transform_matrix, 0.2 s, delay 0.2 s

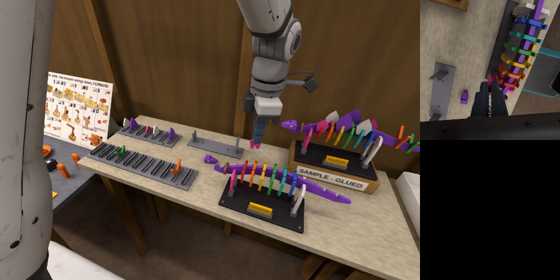R 526 -141 173, 0 1 -100, -93 -35 0, 4. Base. Camera 109 -178 471, 74 29 -61, 37 -93 1
matrix: 0.355 -0.935 0.002 0.526 -0.935 -0.355 0.008 -0.141 -0.007 -0.005 -1.000 0.173; gripper: 0.004
base: 0.000 0.000 0.000

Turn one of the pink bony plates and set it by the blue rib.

matrix: 0.071 -0.997 0.000 0.502 -0.997 -0.071 0.006 -0.229 -0.006 0.000 -1.000 0.186; gripper: 0.000
